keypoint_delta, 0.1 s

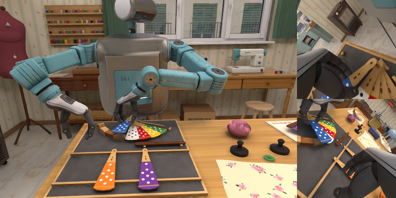R -226 282 525, 0 100 -1, 100 0 4, 42, tips 15 18 125, 21 75 126, 4 76 125. L -98 329 735, -2 100 -8, 97 0 -25, 26, tips 15 -22 125, 22 -62 125, 4 -65 126. Base. Camera 385, 0 30 95, 100 1 0

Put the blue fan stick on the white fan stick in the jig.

R500500500495500500504500500t500500500i500500500m500500500 L501502503487500504515500497t501492498i500505498m500504499 B500500500
